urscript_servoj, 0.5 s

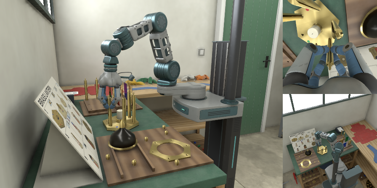R joints 8 -33 14 108 5 56 -11, 572 109 123, 7 -3 -100, 86 51 4, 11, tips 0 -15 157, 16 0 156, 0 16 157, -15 0 156. Torso joints 584. Base. Camera 693 1013 394, -28 -93 -24, -96 30 -1
servoj([0.1474, -0.5685, 0.2360, 1.8820, 0.0929, 0.9718, -0.1942])
rq_move(237)
set_thumb([0.000, -0.015, 0.157])
set_index([0.016, 0.000, 0.156])
set_middle([0.000, 0.016, 0.157])
set_ring([-0.015, 0.000, 0.156])
set_torso([0.584])
set_base([0.000, 0.000, 0.0000])

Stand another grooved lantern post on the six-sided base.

servoj([0.1471, -0.5680, 0.2372, 1.8815, 0.0924, 0.9709, -0.1940])
rq_move(222)
set_thumb([0.000, -0.020, 0.157])
set_index([0.020, 0.000, 0.157])
set_middle([0.000, 0.020, 0.157])
set_ring([-0.020, 0.000, 0.157])
set_base([0.000, 0.000, 0.0002])
